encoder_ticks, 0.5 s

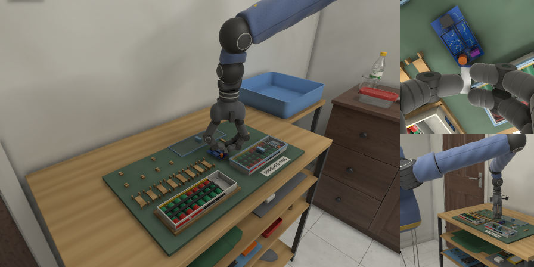R joints 115 38 -128 111 -62 10 -77, 717 -239 64, -1 1 -100, -55 -83 0, 5, tips 0 -15 159, 15 12 160, -15 12 160. Torso joints 639. Base. Camera 288 308 520, 61 -61 -50, -70 -71 1
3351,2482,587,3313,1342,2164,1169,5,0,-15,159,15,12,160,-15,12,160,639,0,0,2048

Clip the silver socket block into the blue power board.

3308,2489,616,3236,1318,2168,707,0,0,-6,153,15,4,156,-15,5,156,638,0,0,2048
